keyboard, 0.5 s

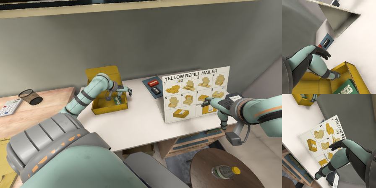R 263 326 185, 27 96 7, -24 0 97, 81, tips 13 -10 103, 18 89 104, 3 89 105. L -123 472 421, -2 99 11, -89 4 -46, 55, tips 13 -5 104, 18 -73 105, 4 -73 105. Base. Head 36 44. Camera 578, -3 73 68, 100 4 0

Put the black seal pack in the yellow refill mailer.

R> x1 L> d111 f7 w40 i1 j1 z5 thumb 0 2 0 index 0 -3 0 middle 0 -2 0
